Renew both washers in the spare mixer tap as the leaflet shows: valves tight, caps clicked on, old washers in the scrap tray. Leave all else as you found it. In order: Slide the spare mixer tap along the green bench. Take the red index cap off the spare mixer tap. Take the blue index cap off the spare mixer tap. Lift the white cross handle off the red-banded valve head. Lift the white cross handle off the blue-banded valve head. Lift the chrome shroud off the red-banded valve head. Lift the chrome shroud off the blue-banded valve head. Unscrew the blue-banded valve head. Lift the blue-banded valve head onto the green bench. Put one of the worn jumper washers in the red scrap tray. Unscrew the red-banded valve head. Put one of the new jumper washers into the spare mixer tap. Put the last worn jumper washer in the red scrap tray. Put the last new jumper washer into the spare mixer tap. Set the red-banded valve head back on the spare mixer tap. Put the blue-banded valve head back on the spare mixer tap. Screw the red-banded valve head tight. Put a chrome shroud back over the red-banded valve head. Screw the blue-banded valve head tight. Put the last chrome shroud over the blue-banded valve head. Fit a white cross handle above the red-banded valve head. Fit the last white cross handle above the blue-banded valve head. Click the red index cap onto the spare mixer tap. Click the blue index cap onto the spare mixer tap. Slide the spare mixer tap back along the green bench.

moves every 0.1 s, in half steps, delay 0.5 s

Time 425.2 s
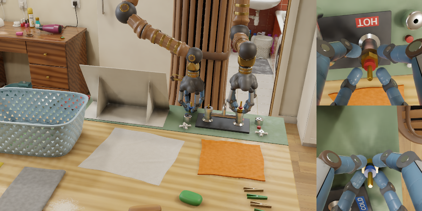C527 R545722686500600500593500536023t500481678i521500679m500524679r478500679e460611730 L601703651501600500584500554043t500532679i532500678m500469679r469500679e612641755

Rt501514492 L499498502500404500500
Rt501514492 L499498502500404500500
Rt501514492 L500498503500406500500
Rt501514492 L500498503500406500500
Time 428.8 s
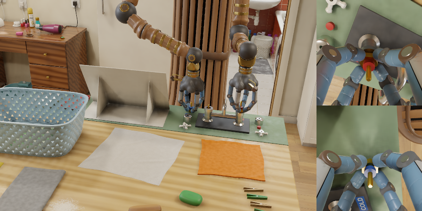C527 R545722686500600500593500536023t500481678i521500679m500524679r477501679e460611730 L601703651500600500441500419026t500522679i522499679m499476679r479501679e611641755

Rt502514492 L500498503500594500500
Rt502514492 L500498500500592500500
Rt502514492 L500498500500592500500
Rt502514492 L500498500500592500500t500481489r527496483
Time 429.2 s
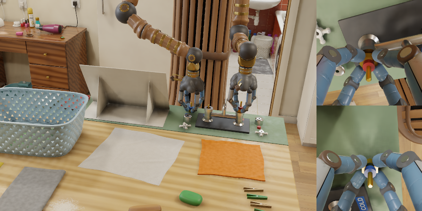C527 R545722686500600500593500536023t500481678i521500679m500524679r477501679e460611730 L601703651500600500403500477024t500520679i521498678m499477679r480502679e612641755

Rt502514492 L500498500498592499500
Rt502514492 L500498500498594499500i475504484r527495483
Rt502514492 L500498500500594500500
Rt502514492 L500498500500592500500
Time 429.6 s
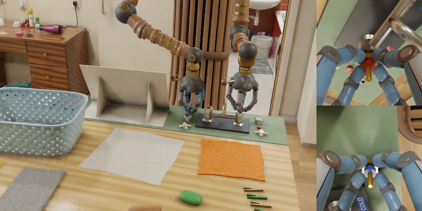C527 R545722686500600500593500536023t500481678i521500679m500524679r477501679e460611730 L601703652500600501412500547024t500520679i521498678m499477679r480502679e612641755

Rt502514492 L498498499499592502500
Rt502514492 L497498500499594502500
Rt502514492 L497498500500594500500
Rt502514492 L497498500498592499500i475504485
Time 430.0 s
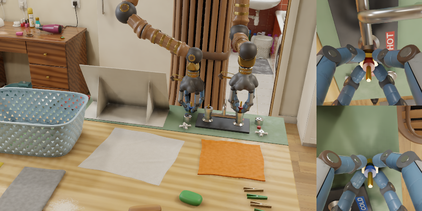C527 R545722686500600500593500536023t500481678i521500679m500524679r477501679e460611730 L601703652500600500464500593024t500520679i521499678m500477679r480501679e612641755

Rt502514492 L497498500497592500500
Rt502514492 L497498500500594500500
Rt502514492 L497498500500594500500
Rt502514492r517497491 L496498502500592500500i475505485r527494483
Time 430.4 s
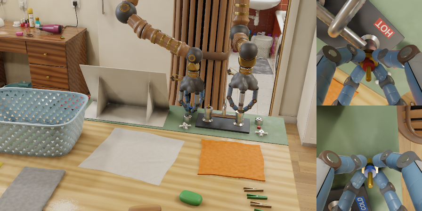C527 R545722686500600500593500536023t500481678i521500679m500524679r477501679e460611730 L601703652500600500535500594024t500520679i521499678m500477679r480501679e612641755

Rt502514492 L496498502500592500500
Rt502514492 L496498502500594500500
Rt502514492 L496498502499594502500
Rt502514492 L497498503499568502500
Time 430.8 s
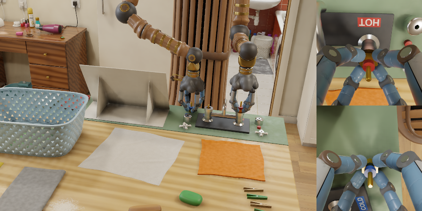C527 R545722686500600500593500536023t500481678i521500679m500524679r477501679e460611730 L601703651500600500588499548024t500520679i521499678m500477679r480501679e612641755

Rt502514492 L497498503500530500500
Rt502514492
Rt502514492 Li476505486m499527485
Rt502514492 Li477504486m499525485r526496484
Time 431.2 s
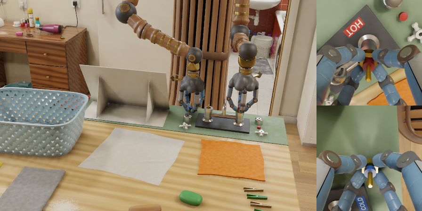C527 R545722686500600500593500536023t500481678i521500679m500524679r477500679e460611730 L601703651500600500598500479024t500520679i521499679m500477679r480501679e612641755

Rt502514493 Lt500491496i489502495m500513494r513497494
Rt502514493 L497498503500498500500t500501500i499500500m500501500r501500500
Rt502514492 L497498503500496500500i501500500m500499500r499500500
Rt502514492 Lt500501499i501500499m500499499r499500499
Rt502514492 L497498503500496500500t500501499i502500499m500498499r498499499
Rt502513492 L497498503500492500500t500502499i503500499m500497499r497499499
Rt502513492i484504492 L499498504500476500500t500509500i508500500m500492500r490499500
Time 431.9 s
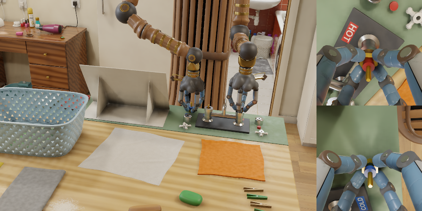C527 R545722686500600500593500536023t500481678i521500679m500524679r477500679e460611730 L601703651500600500590500457024t500521679i522499679m500477679r480501679e612641755

Rt502513492 L500498503500454500500t500509499m500494500r491499500
Rt502513493 L499498502499432502500t500507500i505501501m500496501r494499500
Rt502513493 L499498502500416500500t500501500
Rt502513493 L500498503500410500500
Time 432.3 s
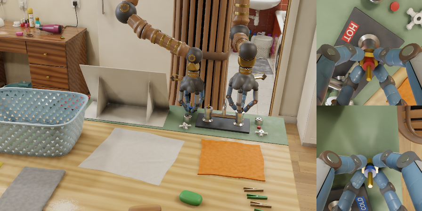C527 R545722686500600500593500536023t500481678i521500679m500524679r477500679e460611730 L601703651500600500592500460029t500524679i524499679m500475679r478501679e612641755

Rt502514493 L499498502500408500500
Rt502514493 L499498502500406500500t500499500
Rt502514492 L500498503500406500500
Rt502514492 L500498503500406500500
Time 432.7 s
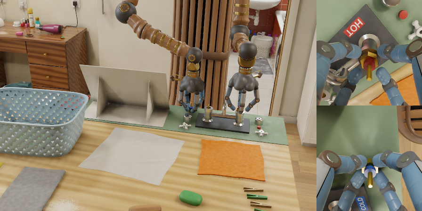C527 R545722686500600500593500536023t500481678i521500679m500524679r477500679e460611730 L601703651500600500600500492044t500533678i531499679m500469678r469500679e612641755

Rt502514492 L500498503500406500500
Rt502513492 L499498502500408500500
Rt502513492r517498492 L499498502500408500500
Rt502513492 L499498502500406500500
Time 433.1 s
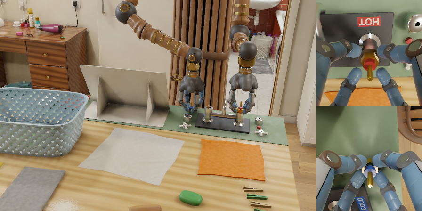C527 R545722686500600500593500536023t500481678i521500679m500524679r477500679e460611730 L601703651500600500581500559044t500532679i532500679m500468679r469500679e612641755

Rt502513493 L500498503500406500500
Rt502513493r517498491 L500498503500408500500
Rt502513493 L499498502500408500500
Rt502514492 L499498502498406499500
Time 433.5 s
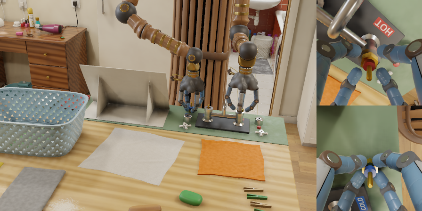C527 R545722686500600500593500536023t500481678i521500679m500524679r477500679e460611730 L601703651500600500521500598043t500531679i532500679m500468679r469500679e612641755

Rt502514492 L499498502498406499500
Rt502514492 L500498503499408502500
Rt502513492 L500498503499408502500
Rt502513492 L500498503500406500500
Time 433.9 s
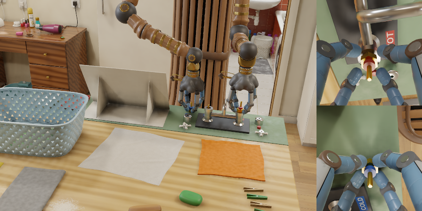C527 R545722686500600500593500536023t500481678i521500679m500524679r477500679e460611730 L601703651500600501452499587043t500531679i532500679m500468679r469500679e612641755

Rt502513493 L499498502500406500500
Rt502513493 L497498503500408500500
Rt502513493 L497498503500408500500
Rt502514493 L500498503500406500500
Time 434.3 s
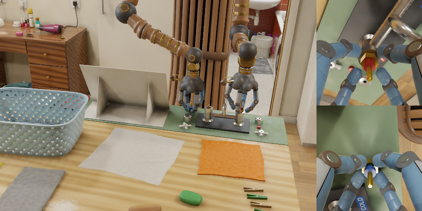C527 R545722686500600500593500536023t500481678i521500679m500524679r477500679e460611730 L601703651500600500406500534043t500531679i532500679m500468679r469500679e611641755

Rt502514493 L500500503498406499500
Rt502514492 L500500503498408499500
Rt502513492 L499498502500422500500
Rt502513492 L499498502500458500500
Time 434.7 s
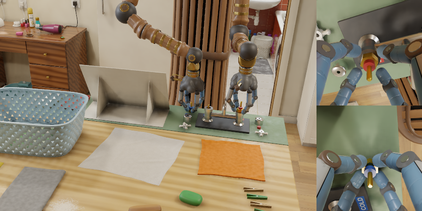C527 R545722686500600500593500536023t500481678i521500679m500524679r477500679e460611730 L601703651500600500407500463043t500531679i532500679m500468679r469500679e611641755

Rt502513492
Rt502513493 L499498504500500500500
Rt502513493
Rt502513493 Lt500496500i495500499m500505499r504500500
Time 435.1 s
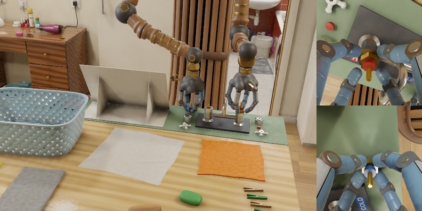C527 R545722686500600500593500536023t500481678i521500679m500524679r477500679e460611730 L601703651500600500455500411043t500531679i532500679m500468679r469500679e611641755

Rt502513493 L499498502500502500500i494500499
Rt502513493 Lt500496500i494500500m500505500r505500500
Rt502513493 L499498502500502500500t500496500i496500500m500504500r505500500
Rt502513493 Lt500496500i496500500m500504500r505500500
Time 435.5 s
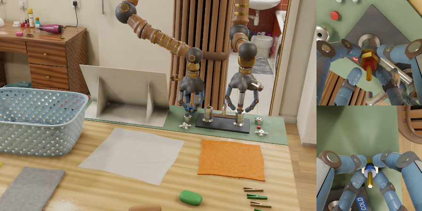C527 R545722686500600500593500536023t500481678i521500679m500524679r477500679e460611730 L601703651500600500472500404043t500531679i532500679m500468679r469500679e611641755

Rt502513493 L500498503500502500500t500496500i495500500m500505500r505500500
Rt502513493 L500498503500508500500t500496500i499500500m500505500r505500500
Rt502513493 L499500502500522500500t500496500i500500499m500505500r500500499
Rt502513493 L499500502500542500500t500499500i497500499m500501500r503500499
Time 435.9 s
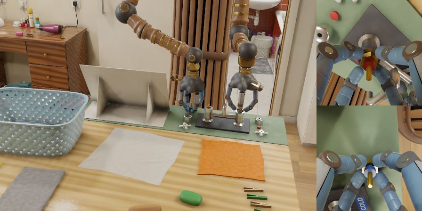C527 R545722686500600500593500536023t500481678i521500679m500524679r477500679e460611730 L601703651500600500471500404034t500527679i526500679m500473679r473500679e611641755

Rt502513493 L500500503500566500500t500492495i483500492m500514492r515500492
Rt502513493 L500500503499584502500t500481488i469500482m500529481r531500482
Rt502513493 L499498502499590502500t500472481i458500470m501540470r542499470
Rt502513493 L497498503498592499500
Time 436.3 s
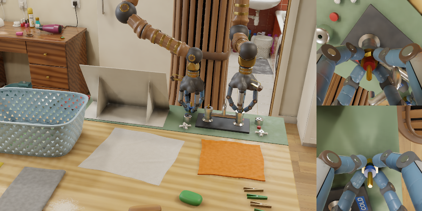C527 R545722686500600500593500536023t500481678i521500679m500524679r477500679e460611730 L601703651500600500466500406026t500523679i525500680m500477679r476500680e611641755

Rt502513493 L497496503498592499500i461500472
Rt502513493 L500496503500592500500t500474483
Rt502513493 L500496503500592500500m503539471
Rt502513493 L499496502500592500500
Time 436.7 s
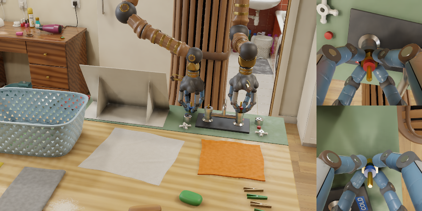C527 R545722686500600500593500536023t500481678i521500679m500524679r477500679e460611730 L601703651499600500423500437022t500521678i522500678m499479678r478500679e611641755

Rt502513493 L499496502500592500500
Rt502513493 L499496502500592500500
Rt502513493 L499496502500594500500
Rt502513493 L499496502500594500500
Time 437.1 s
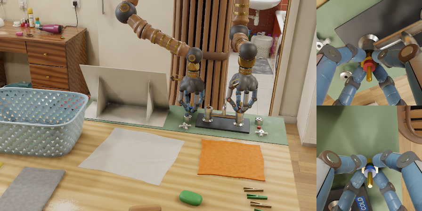C527 R545722686500600500593500536023t500481678i521500679m500524679r477500679e460611730 L601703651500600500400500502021t500520677i521500678m498480678r478500678e611641755

Rt502513493 L499496502500592500500m504539471
Rt502513493 L499496502500592500500
Rt502513493 L499496502500592500500
Rt502513493 L499496502500592500500
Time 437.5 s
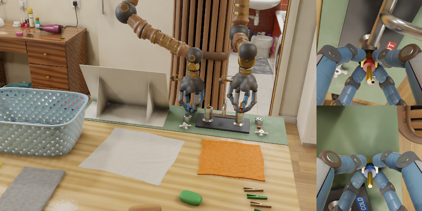C527 R545722686500600500593500536023t500481678i521500679m500524679r477500679e460611730 L601703651500600500426500567021t500520677i521500678m498480678r478500678e611641755

Rt502513493 L499496502500592500500
Rt502513493 L499496502500592500500
Rt502513493 L499496502500592500500m505538472
Rt502513493 L499496502500592500500
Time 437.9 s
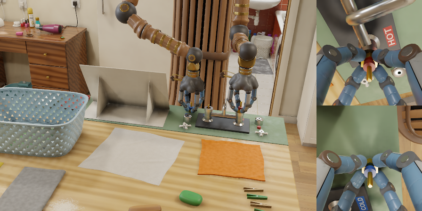C527 R545722686500600500593500536023t500481678i521500679m500524679r477500679e460611730 L601704651500600500488500599021t500520678i521500678m498480678r478500678e612641755

Rt502513493 L499496502500592500500
Rt502513493i484503492 L497496503500592500500
Rt502513493 L497496503500592500500
Rt502513493 L497496503500592500500
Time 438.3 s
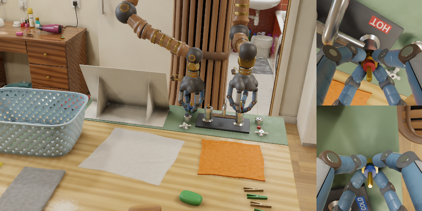C527 R545722686500600500593500536023t500481678i521500679m500524679r477500679e460611730 L601704651500600500556500583021t500520678i521500678m499480678r478500678e612641755

Rt502513493 L497496503500586500500
Rt502513493 L499496502500574500500t499474483i462501473m507539471
Rt502513493 L497496500500554500500
Rt502513493 L497496500500532500500t499474483i464504474m511539471r540496471
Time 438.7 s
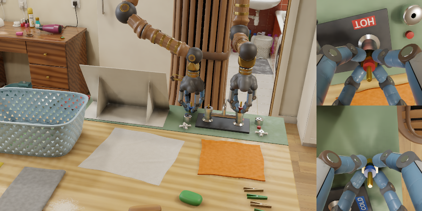C527 R545722686500600500593500536023t500481678i521500679m500524679r477500679e460611730 L601704651500600500596500526021t500520678i521500678m499480678r479500678e612641755

Rt502513493 L497496500500516500500t499474483i465507475m514539471
Rt502513493 Lt499474483i465508475r541493471
Rt502513493 Lt499474482i465509474m516539470r541492470
Rt502513493 Lt498473482i465510474m517539470r541491470
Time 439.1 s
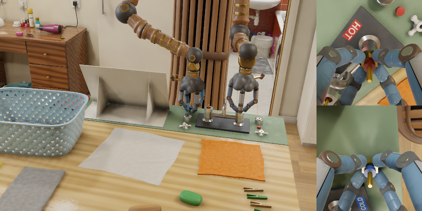C527 R545722686500600500593500536023t500481678i521500679m500524679r477500679e460611730 L601704652500600500595500468021t500520678i519496678m494480678r478503678e612641755

R499496502t502513493 Lt499483490i478504486m508527483r527496484
R499490502t502513493 L496496499500502500500t500497499i496501498m502505498r505499498
R499480502500498500500t502513492 Lt500501500i501500500m500499500r499500500
R499466502500494500500t502513492 L496498499500502500500t500501500i501500500m501498500r499500500
R501456498500480500500t502513492 L497498500500500500500t500501499i501500499r499500499
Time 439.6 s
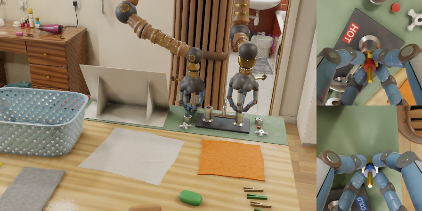C527 R546722686500600500593500536023t500481678i521500679m500524679r477500679e460611730 L601704652500600500591500459021t500521678i518495677m492479678r478504678e612641755

R506454489500452500500t502515491i482504490m502476486r520498488 L496498502500498500500t500501499i501500499m500498500r498500500
R515456481500428500500t502517490i480504488m502473484r523498486 L497494503t500507499i508502499m502492500r493498500
R521458471500414500500t502518489i477504486m502471482r525498485 L500486503t500514500i516504500m505486501r487497501
R525458466500408500500t502518489 L500474503t500521500i522504500m506482501r483497500
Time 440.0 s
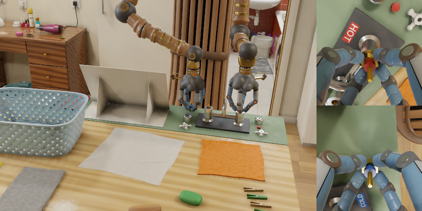C527 R545719686500600500593500537023t500481678i521500679m500524679r477500679e459610730 L601703652500600500591500460026t500523679i521495678m492478678r476505679e612641755

R525460463500406500500t502518490i477504487e530430432 L500456503t500514501i516503501m505485501r485498500
R526462462501406498500t502518490m502472483e535432438 L506440505500494500500t500506500r491498500
R527464460501408498500t502518490e539440446 L521432506500482500500
R529466459500408500500t502518489e541446453 L540444512502466501500t500499500
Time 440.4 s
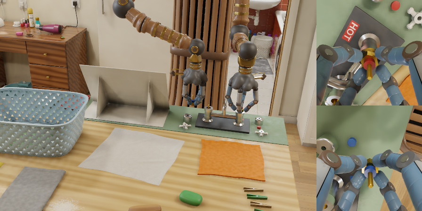C527 R548710683500600500570500572023t500481678i521500679m500524679r478501678e458602722 L600703651500600500592500460035t500528678i526496678m494474678r473504679e612641755

R529470459500408500500t502518489e543452460 L567484519503448500500
R527472460500412500500t502518489e541458469 L588524523501436498500
R525476463498418499500t502518489e539466475 L585554523500432500500
R523484469498428499500t502518489e536474481 L570570519500434500500e516500521
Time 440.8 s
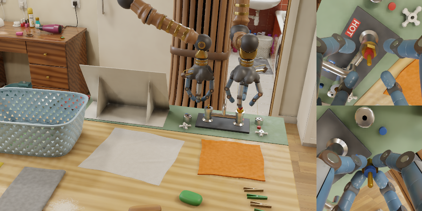C527 R554702674500600500505500600022t500481678i520500679m500524679r478501678e465587708 L602692652500600499593500463068t500545679i544500678m499457679r457501679e612641755

R517494476501442498500t502518489 L548576514500438500500
R511500483501458498500t502518489 L528574510498446499500
R504500493498480499500t502518489 L513562506500460497500
Rt502518489 L503544505498474499500
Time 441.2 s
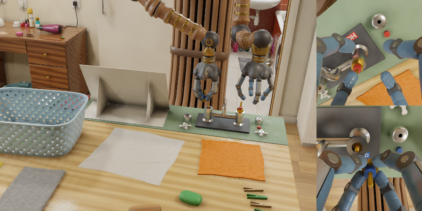C527 R560696665499600500440499580022t500481678i520500679m500524679r478501678e474576699 L617692655500600500600500504068t500544679i544500679m500456679r456500679e613641757

Rt502518489r524497486 L499520504498488499500
Rt502518489
Rt502518489
Rt502518489 L499498502
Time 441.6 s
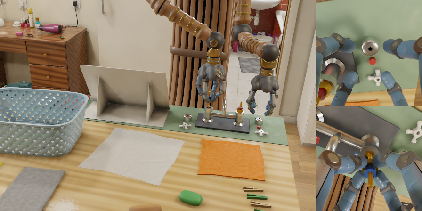C527 R564695660500600501414499551022t500481678i520500679m500524679r478501678e481573696 L627708658500600501588500547068t500544679i544500679m500456679r456500679e616641761

Rt502518489m501471483
Rt502518489 Lt500499500m500502500r501500500
R500502500t502518489 L499506502t500495500i496500500m500505500r505500500
R501510498t502518489 L499520502m500505500
R503510500t502518489 L499530502t500495500i496500500m500506500r505500500
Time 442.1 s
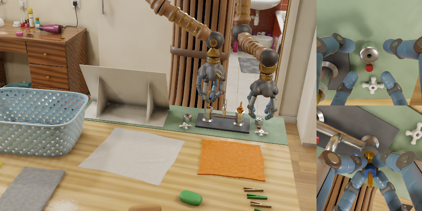C527 R564695660500600500414500551022t500481678i520500679m500524679r478501678e481573696 L627713658500600500584500554068t500544679i544500679m500456679r456500679e616641762

R502506501t502518489 L499534502t500495500i496500500m500506500r505500500
R500508503t502518489 L499526502i496500500m500506500r505500500
R499512504t502518489 L499514504t500495500i496500500m500506500r505500500
Rt502518489i477505487 Lt500495500i496500500m500506500r505500500
R497500503t502518489 L499500504499498502500i496500500m500506500r505500500
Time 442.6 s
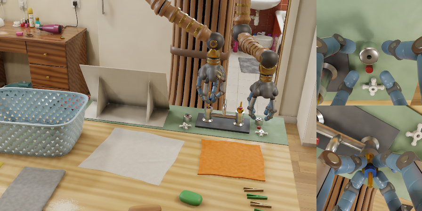C527 R564696659500600500414500551022t500481678i520500679m500524679r478501678e482574696 L627715658500600500584500554061t500540679i542500679m500460679r460500679e616641762

Rt502518489 L499498502t500495500i496500500m500506500r505500500
Rt502518489 L499498502500498500500t500495500i496500500m500506500r505500500
Rt502518489i477504487 Li496500500m500506499r505500500
Rt502518489 Lt500501500i495500500m500501499r506500500
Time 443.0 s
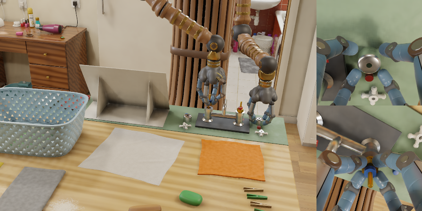C527 R565699659500600500414500551022t500481678i520500679m500524679r478501678e483575697 L627721658500600500584500554049t500535679i538500679m500466679r465500679e616641761

Rt502518489 Li495500500r500500499
Rt502518489m502471483 Li495500500
Rt502518489 Lt500497499i498500499m500504499r505500498
R499500504t502518489 Lt500491496i490500494m500513494r515500494
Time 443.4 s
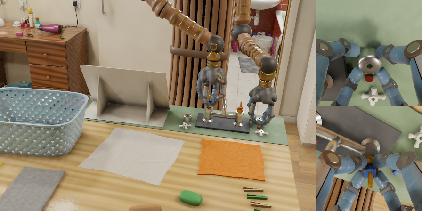C527 R565699659500600500414500551022t500481678i520501679m500524679r478501678e483575697 L627721658500600500584500555037t500529679i533500679m500472680r471500679e616641761

R500504503t502518489 Lt500486494i483500491m501519491r521500491
R499508502t502518489 Li482500491m500519490r520500490
R499512502t502518489
R497512503t502518489 Lt500488494
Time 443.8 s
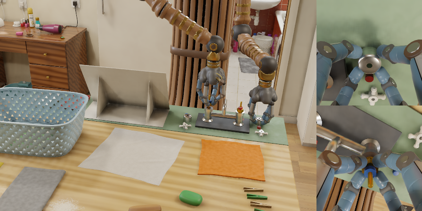C527 R565699659500600500414500551022t500481678i520501679m500524679r478501678e483575697 L627721658500600500584500555038t500531679i529500679m500473679r472500679e616641761

Rt502518489
R499500502500518500500t502518489e506502499
R500500503500544500500t502518489
R500500503500568500500t502518489
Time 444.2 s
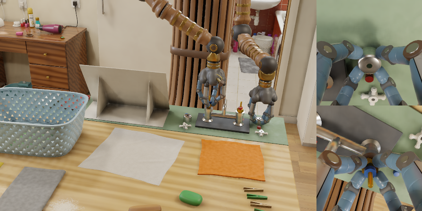C527 R565701659500600500414500551022t500481678i520501679m500524679r478501678e484576697 L627721658500600500584500555034t500528678i528500678m501475678r475499679e616641761

R500500503500586500500t502518489i478504487m502471482e495518512
R500500503498594499500t502518489
R500500503498596499500t502518489
R502500504500598500500t502518489e500524513
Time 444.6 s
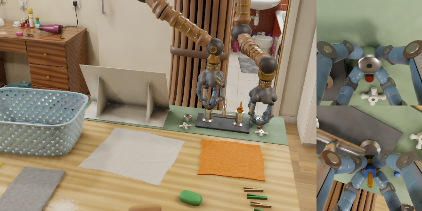C527 R565702659500600500417500556022t500482678i520501679m500524679r478501678e484577697 L627721658500600500584500555034t500528678i528500678m501475678r475499679e616641761

R502500504500598500500t502518489i479505488 Li483499492m499518490r519501490
R502500504498598499500t502518489
R503498503498598499500t502518489e497528516
R505500504498598499500t502518489i478505487
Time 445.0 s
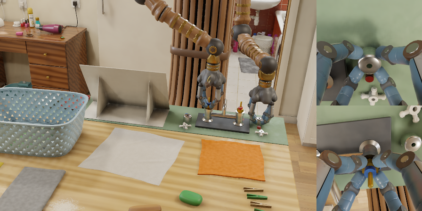C527 R564702659500600500464500593022t500482678i520500679m500524679r478501678e483581699 L627721658500600500584500555034t500528678i528500678m501475678r475499679e616641761

R505500504498596499500t502518489i478505488r523496487e503528518
R506498502498596499500t503518489i478506488
R506500502500598500500t503518489m500471482e505528519
R504500501498598499500t503518489i479507488
